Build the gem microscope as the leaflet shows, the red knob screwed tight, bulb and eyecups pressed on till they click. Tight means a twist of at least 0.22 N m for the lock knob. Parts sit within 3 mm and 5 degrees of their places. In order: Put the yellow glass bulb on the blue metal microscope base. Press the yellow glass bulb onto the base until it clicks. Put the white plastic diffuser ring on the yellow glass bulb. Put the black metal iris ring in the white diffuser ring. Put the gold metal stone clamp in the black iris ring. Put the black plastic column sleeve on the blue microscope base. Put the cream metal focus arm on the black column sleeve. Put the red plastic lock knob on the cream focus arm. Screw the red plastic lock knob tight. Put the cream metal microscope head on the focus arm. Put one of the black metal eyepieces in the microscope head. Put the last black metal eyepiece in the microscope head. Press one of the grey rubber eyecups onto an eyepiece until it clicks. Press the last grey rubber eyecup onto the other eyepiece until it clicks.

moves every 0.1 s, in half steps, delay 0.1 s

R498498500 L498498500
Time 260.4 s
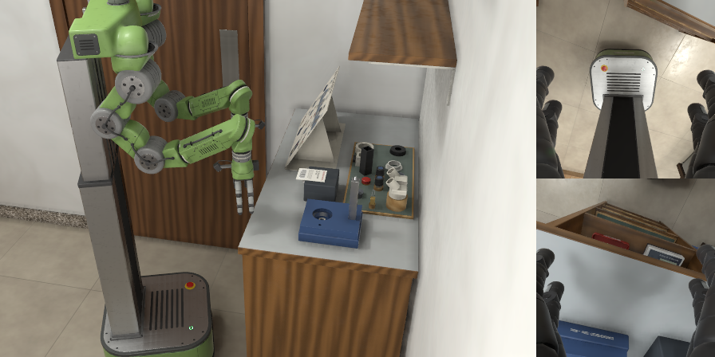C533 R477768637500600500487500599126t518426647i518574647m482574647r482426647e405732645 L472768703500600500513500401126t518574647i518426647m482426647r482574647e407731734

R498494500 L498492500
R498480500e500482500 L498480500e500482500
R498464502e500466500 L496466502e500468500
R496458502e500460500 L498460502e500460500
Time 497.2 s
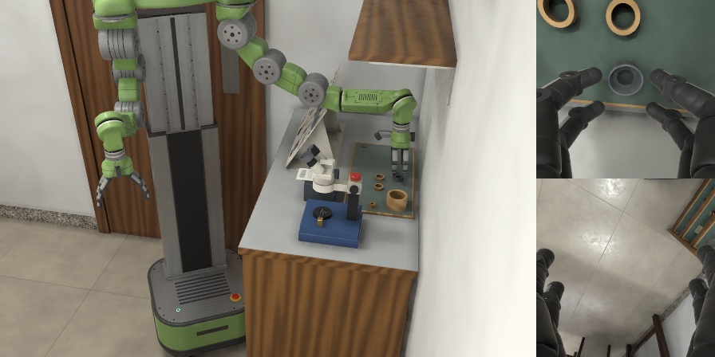C533 R382759625500600500596500529126t518426647i518574647m482574647r482426647e377722697 L615773691506600500513500599043t519530647i518470647m482471647r482529647e537706711

L502524500
L502536502498500500500
L502540502
L500530502
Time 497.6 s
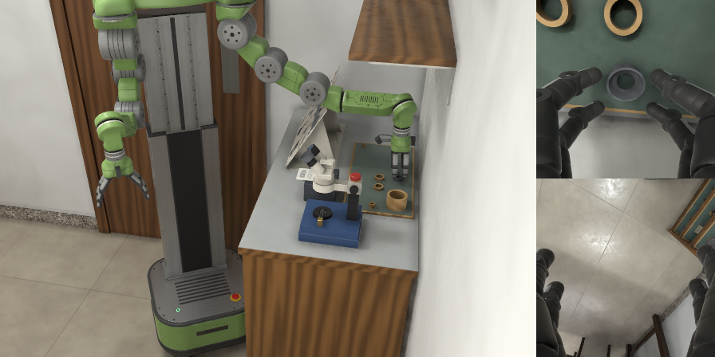C533 R382759625500600500596500529126t518426647i518574647m482574647r482426647e377722697 L616778691505600499513500599043t519530647i518470647m482471647r482529647e538705711

L500516500
L498506502
hold
L496498502
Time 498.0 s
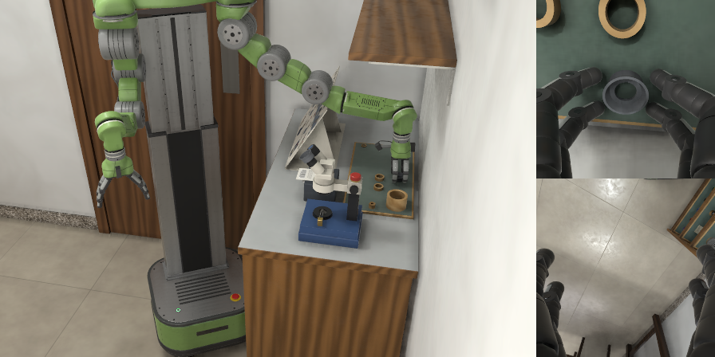C533 R382759625500600500596500529126t518426647i518574647m482574647r482426647e377722697 L616783691505600499513500599043t519530647i518470647m482471647r482529647e540704711

hold
Lt500497500i500503500m500503500r500497500
Lt500491500i500509500m500509500r500492500
Lt500488500i500512500m500512500r500488500
Lt500488500i500512500m500512500r500488500
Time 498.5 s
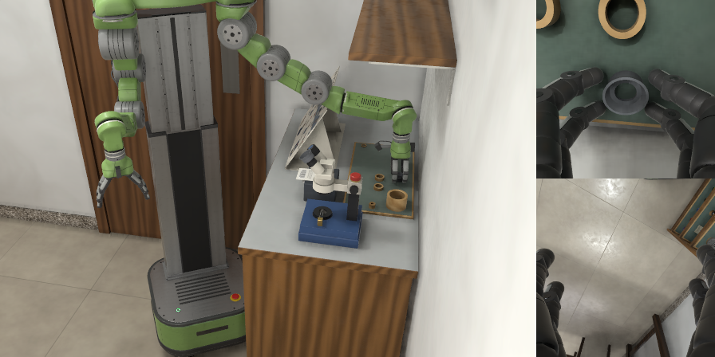C533 R382759625500600500596500529126t518426647i518574647m482574647r482426647e377722697 L616783691505600499513500599038t519526647i518473647m482473647r482527647e540704711

Lt500497499i500505499m500505499r500496499
Lt500492497i500512496m500512496r500488496
Lt500487494i500520491m500520491r500481492
Lt500483493i500523490m500523490r500477490
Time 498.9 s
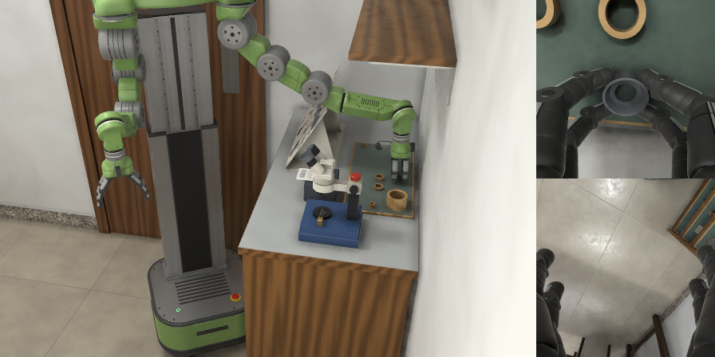C533 R382759625500600500596500529126t518426647i518574647m482574647r482426647e377722697 L616783691505600499513500599019t519518646i518483646m482483646r482518646e539704711

Li500520491m500520491r500480491
hold
Lt499491496i500512495m500512495r500488495
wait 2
L498484502500498500500
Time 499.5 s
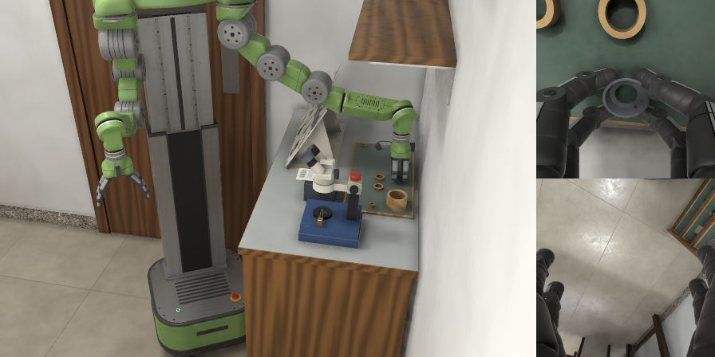C533 R382759625500600500596500529126t518426647i518574647m482574647r482426647e377722697 L616783691505600499513500599014t519515645i518485645m482486645r482515645e540704711

L498466500
L497438494498494496500
L495416487499490494500t499490496i500514494m500514494r500487494
L494402477499486494500t499488495i500516493m500516493r500484493
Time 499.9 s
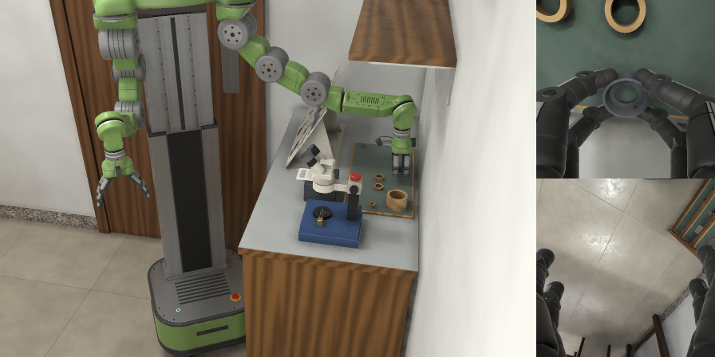C533 R382759625500600500596500529126t518426647i518574647m482574647r482426647e377722697 L616776690507600499510501599014t519515645i518485645m482486645r482515645e537706711

L491394469497482492500t499487494i500519492m500518492r500482492
L485394462497480490500t499486494i500520491m500519491r500481492
L480398458497478490500
L472400455495476489500
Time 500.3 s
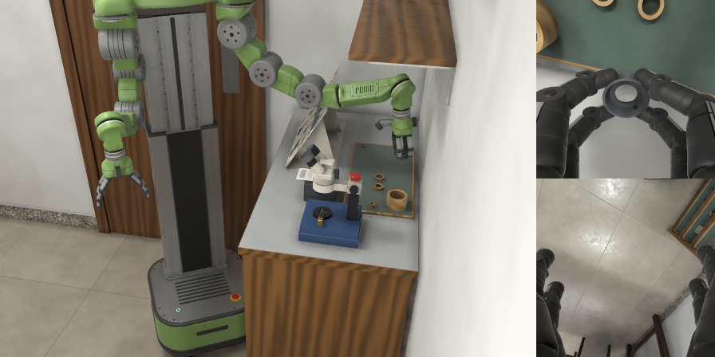C533 R381759625500600500596500529126t518426647i518574647m482574647r482426647e377722697 L615754684514599498498503600014t519515645i518485645m482486645r482514645e534706709

L464402452493474489500
L454408450491472489500
L447412449491472487500
L439420448491472487500
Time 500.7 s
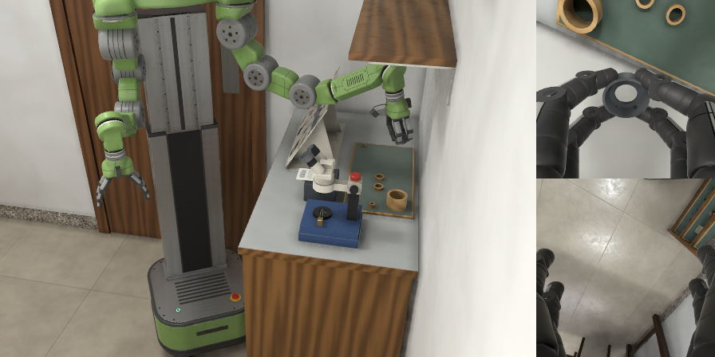C533 R382759625500600500596500529126t518426647i518574647m482574647r482426647e377722697 L608733673524597496479509597014t519515645i518485645m482486645r482514645e529705704

L431426447489470487500
L422432449487470487500
L416440448487470487500e442488478
L410450449487470487500e431484486
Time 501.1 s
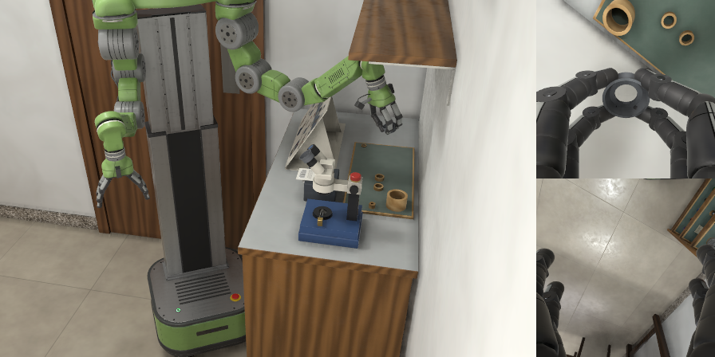C533 R381759625500600500596500529126t518426647i518574647m482574647r482426647e377722697 L594717661536593494460521589014t519515645i518485645m482486645r482514645e520705698

L404458453485472487500e429488489
L400466454483472486500e428498493
L398472456483472488500e430502493
L395482458483474488500e434512492
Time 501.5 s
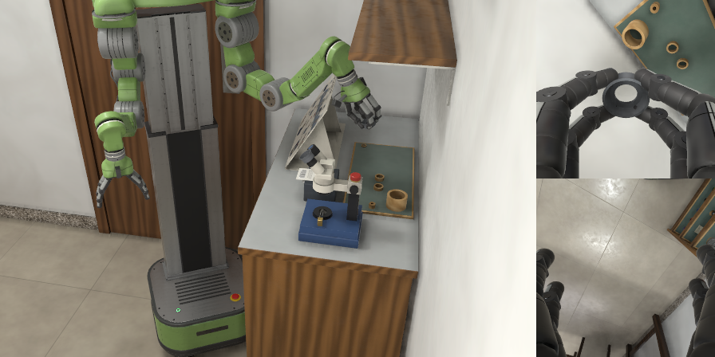C533 R381759625500600500596500529126t518426647i518574647m482574647r482426647e377722697 L574707651547588493445536576014t519515645i518485645m482486645r482514645e504703696

L395490460485476489500t499486494i501519491m501518492r501482492e434516494
L393500462485476489500e434510502
L393506462483478488500e437514504
L397516466485480491500e445522503
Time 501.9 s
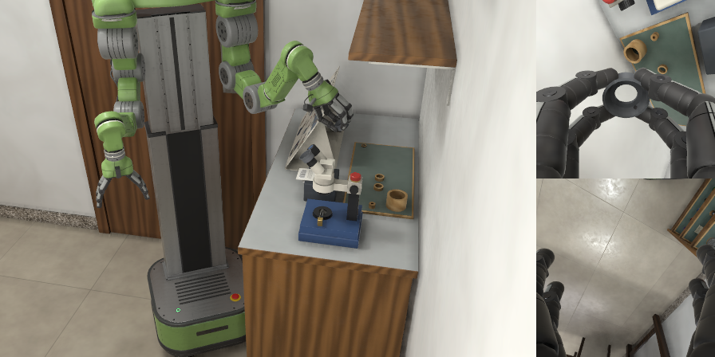C533 R381759625500600500596500529126t518426647i518574647m482574647r482426647e377722697 L551705642557582492437550559014t519515645i518485645m482486645r482514645e489706696

L402524471487484493500e451520505
L420528474488488495500
L440530480492490495500
L467530487496494498500t499489495i501515494m501515494r501485494
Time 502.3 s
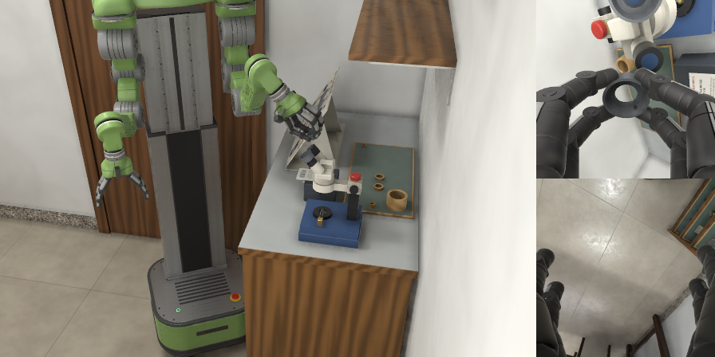C533 R381759625500600500596500529126t518426647i518574647m482574647r482426647e377722697 L530709635563577491434560545013t519515645i518486645m482486645r482514645e478711698

L491524493496498500500t498491497i501512496m501511496r501489496
L500512500498498500500i501512495m501511496r501489495
Li501512495m501512496r501488495
Lt499490496i501512495m501512496r501488495
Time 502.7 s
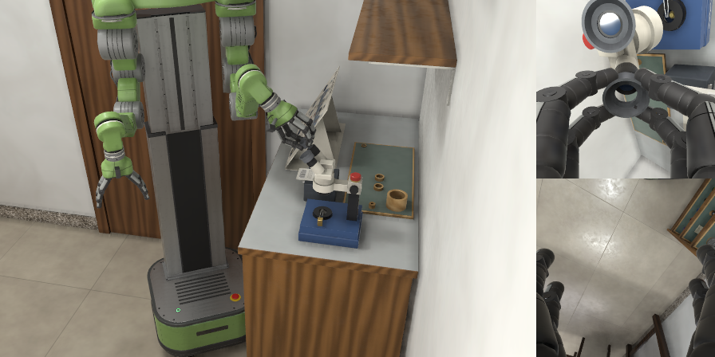C533 R381759625500600500596500529126t518426647i518574647m482574647r482426647e377722697 L526714633565575491433562541014t519515646i518485645m482486645r482515645e476714698

L500498502i501512495m501512495r501488495
Li501512495m501512495r501488495
L502502502498504502500i501512495m501512495r501488495
L504504502494506503500i501512495m501512495r501488495
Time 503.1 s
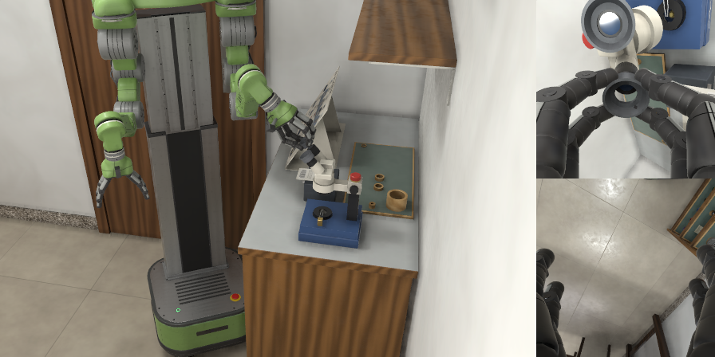C533 R381759625500600500596500529126t518426647i518574647m482574647r482426647e377722697 L526714633565576491433562541014t519515646i518485645m482485645r482515645e476714698

L506502505494504503500i501512495m501512495r501488495
L504502504496504502500i501512495m501512495r501488495
Li501512496m501512496r501488496
L500500502i501512495m501512496r501488496
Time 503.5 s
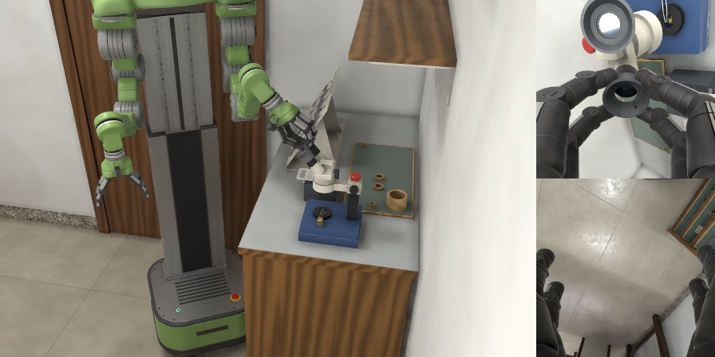C533 R381759625500600500596500529126t518426647i518574647m482574647r482426647e377722697 L527715633563577486434562541015t519515646i518485645m482486645r482515645e477717699

Li501513495m501512496r501488496
Li501513495m501512496r501488496
Li501513495m502512495r501488495
Li502513495m502512495r502488495
L502500504i502513495m502512495r502488495
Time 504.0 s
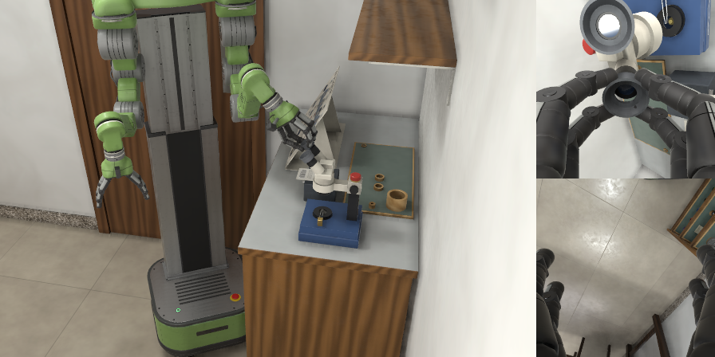C533 R381759625500600500596500529126t518426647i518574647m482574647r482426647e377722697 L527715632563576486434562541015t519515646i518485645m482485645r482514645e477717699

Li502513495m502512495r502489495
L502500502i502513495m502512495r502489495
Li502513495m502512496r502489496
Li502513495m502512496r502489496
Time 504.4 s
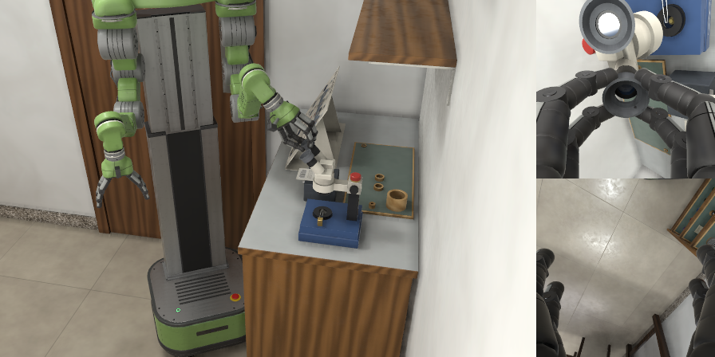C533 R381759625500600500596500529126t518426647i518574647m482574647r482426647e377722697 L528715633563576486434562542015t519515646i518485645m482486645r482514645e477717699

Li502513495m502512496r502488496
L500498504498500502500i502513495m502512495r502488495
L500500504i502513495m502512495r502488495
L502502502i502513495m502512495r502488495
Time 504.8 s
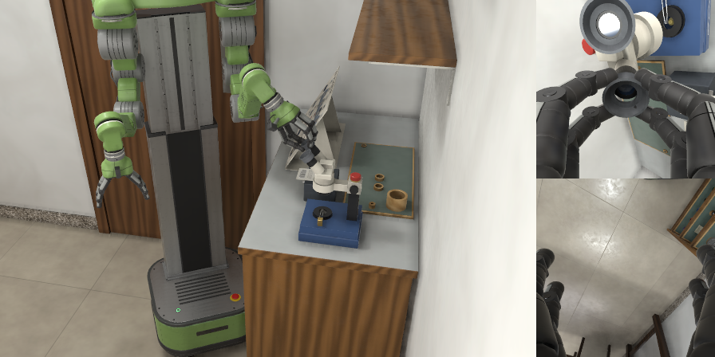C533 R381759625500600500596500529126t518426647i518574647m482574647r482426647e377722697 L527715633562577485433562541015t519515646i518485645m482485645r482515645e477717699

L504504502i502513495m502512496r502489496
L504504500i502513495m502512496r502489496
L504506500i502513495m502512496r502489496
L506506501i502513495m502512495r502489495
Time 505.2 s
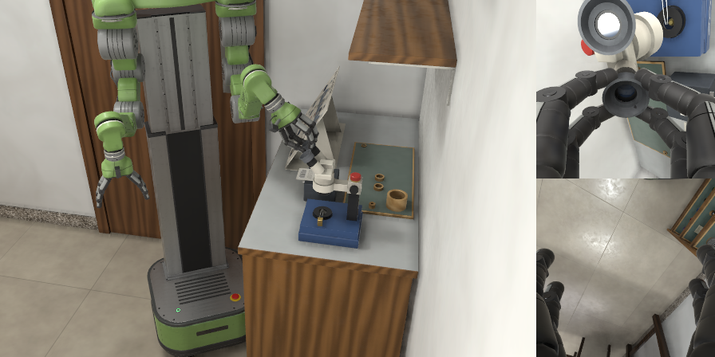C533 R381759625500600500596500529126t518426647i518574647m482574647r482426647e377722697 L528716632562577485433562541015t519515646i518485645m482485646r482515645e477718699

L506506501i502513495m502512495r502488495
L504504502i502513495m502512495r502488495
Li502513495m502512496r502489496
L502502502t499489495i502514494m502513495r502488495
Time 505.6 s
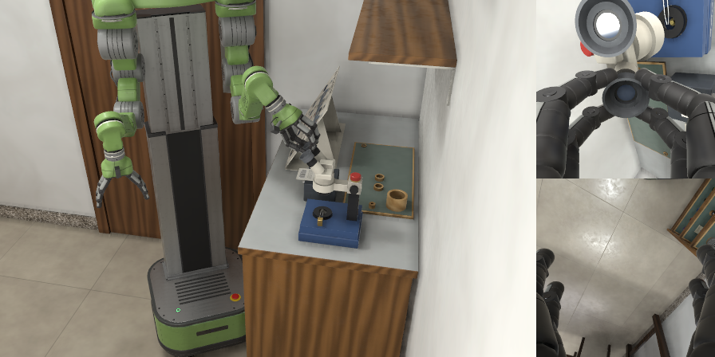C533 R381759625500600500596500529126t518426647i518574647m482574647r482426647e377722697 L529717632562577485433562541015t519515646i518485645m482486645r482514645e478719699

Li502514494m502513495r502488495
Lt499488495i502515494m502514495r502486495
Lt500494498i501508498m501507498r501493498
Lt500501500i500500501m500501500r500500501
Li500499500m500499500r500501500
Lt500502500i500499500m500498500r500502500
Lt500502500i500498500m500498500
Lt500503500i500498500m500497500r500503500
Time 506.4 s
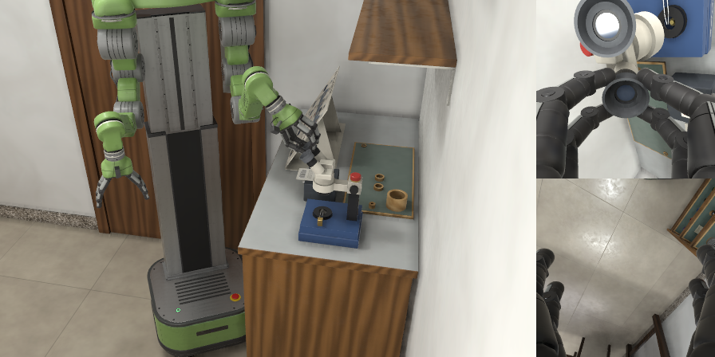C533 R381759625500600500596500529126t518426647i518574647m482574647r482426647e377722697 L529718632562577485433562541019t519518646i518483646m482483646r482516645e478719699

Lt499508500i500492500m500492500r500508500
Li500491500m500491501r500510501
Lt500505501i500493500m500493501r500508501
Lr500503501
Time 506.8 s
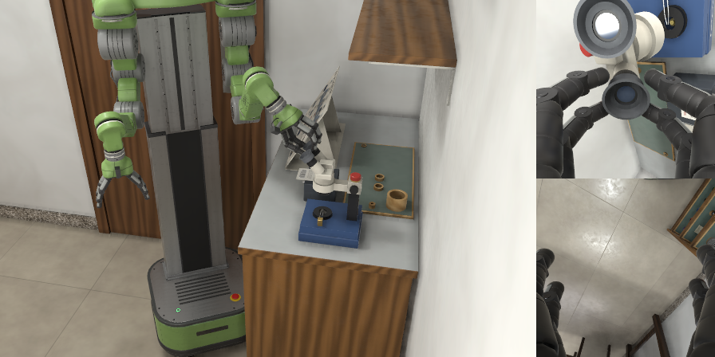C533 R381759625500600500596500529126t518426647i518574647m482574647r482426647e377722697 L530718632562577485433562541033t518525646i518476646m482476646r482524646e478719699

Lm500499500
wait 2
L494490503t500506500i500495501m500494500r500506500
L484480504t500511500i500489501m500489500r500511500
L468468501t500516500i500484500m500484500r500516500
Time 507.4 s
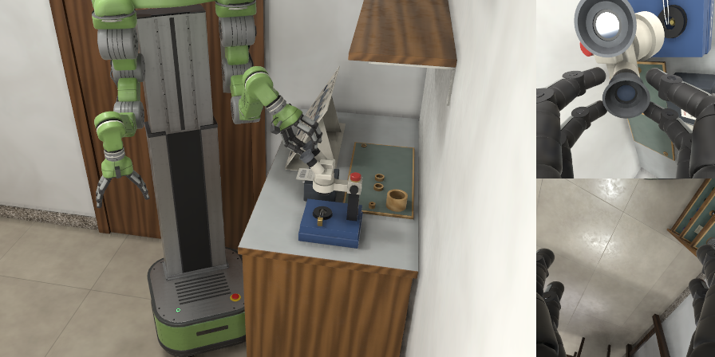C533 R381759625500600500596500529126t518426647i518574647m482574647r482426647e377722697 L529717632562577485433562541038t519527647i518473646m482473647r482526647e478718699

L454454496r500513500
L447448487m500492500
L444450479
L450458477
